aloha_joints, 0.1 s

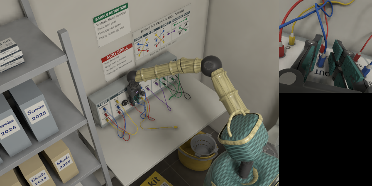R joints 123 17 41 76 -50 -63 41, 915 -110 127, 10 -1 -100, 7 100 0, 26. Torso joints 577. Base. Camera -166 687 1539, 56 -44 -71, -67 -74 -7
[2.153, 0.293, 0.708, 1.322, -0.872, -1.099, 0.713, 0.23, 0.577, 0.000, 0.000, 0.000]

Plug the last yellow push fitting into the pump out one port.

[2.164, 0.295, 0.708, 1.333, -0.869, -1.101, 0.716, 0.23, 0.578, 0.000, 0.000, 0.000]
